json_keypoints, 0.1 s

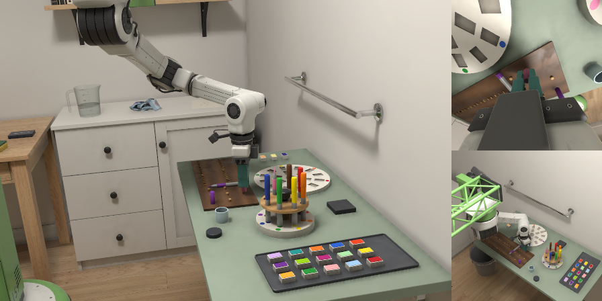R 668 29 806, 0 0 -100, -35 -94 1, 13. Base. Camera 402 -1222 1334, 16 93 -32, 98 -19 -5
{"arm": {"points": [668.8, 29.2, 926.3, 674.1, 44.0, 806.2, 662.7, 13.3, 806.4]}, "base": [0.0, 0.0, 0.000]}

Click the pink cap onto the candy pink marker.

{"arm": {"points": [673.8, 12.9, 964.0, 677.8, 21.4, 844.0, 668.8, 3.2, 844.1]}}
